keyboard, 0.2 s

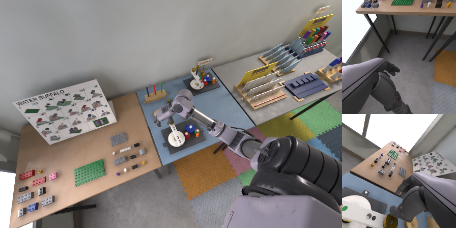R -39 737 361, -1 100 0, -98 -1 -21, 31, tips 20 27 124, 23 73 125, 5 73 125, -11 40 66, -27 38 59. L -108 803 -347, 54 84 2, 78 -49 -38, 96, tips 15 12 123, 26 -105 124, 5 -106 125, -16 -106 122, -40 -102 103. Base. Head -53 60. Camera 855, 0 87 50, 100 0 0

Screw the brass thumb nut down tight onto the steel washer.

R> d6 w7 q4 z2 thumb -1 0 -1
